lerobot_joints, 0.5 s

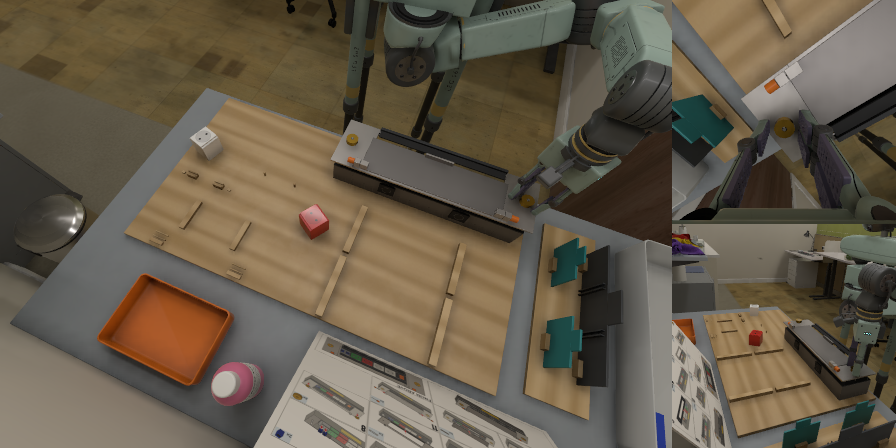R joints -103 109 69 109 65 102 31, 529 293 110, 0 0 -100, -69 -73 0, 36. Torso joints 600. Base. Camera 920 -17 624, -42 -7 -90, -24 97 4
{"j1.pos": -103.1, "j2.pos": 108.5, "j3.pos": 69.2, "j4.pos": 109.4, "j5.pos": 65.2, "j6.pos": 102.2, "j7.pos": 30.9, "grip.pos": 30, "t1.pos": 600.2, "forward.pos": 0.0, "left.pos": 0.0, "turn_left.pos": 0.0}

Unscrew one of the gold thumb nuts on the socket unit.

{"j1.pos": -103.1, "j2.pos": 108.4, "j3.pos": 69.4, "j4.pos": 109.6, "j5.pos": 65.3, "j6.pos": 102.0, "j7.pos": 30.8, "grip.pos": 15, "t1.pos": 600.2, "forward.pos": 0.0, "left.pos": 0.0, "turn_left.pos": 0.0}
